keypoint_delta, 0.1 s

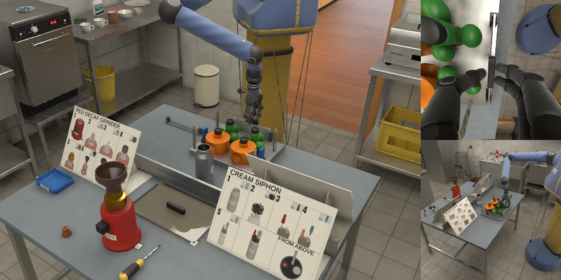R 203 1061 1856, 1 100 3, 57 -3 82, 17, tips 0 -21 176, 15 19 178, -15 19 178. Base. Camera 1192, 0 54 84, 100 1 0

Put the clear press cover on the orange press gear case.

R500485501487500479515498520t500488500i500513500m500513500 B500500500
